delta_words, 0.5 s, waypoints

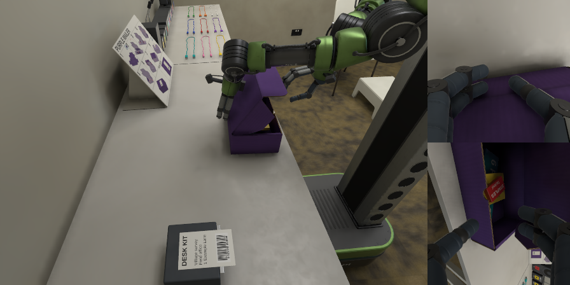R 245 428 705, -80 59 -10, -59 -81 -2, 48, tips 0 -33 145, 12 32 147, -12 32 147. L 20 486 675, -21 98 -1, 24 6 97, 24, tips 0 21 145, 12 -20 146, -12 -20 146. Base. Camera 571, -2 68 73, 100 3 0

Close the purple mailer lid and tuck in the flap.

R left 41 up 113 away 4 tipnear 10 ccw 12 tipright 11t500500500i500500500m500500500 L right 0 tipaway 0 open 2t500502501i500501500m500500500 B500500500
